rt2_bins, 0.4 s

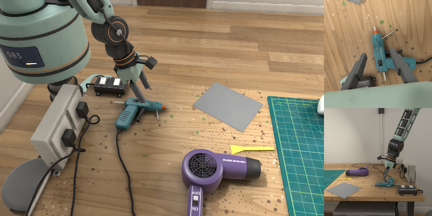R 283 482 65, 1 34 -94, 100 -2 1, 55. Camera 845 628 629, -67 -11 -74, -14 99 -2

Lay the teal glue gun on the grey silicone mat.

0 129 138 100 128 128 131 80
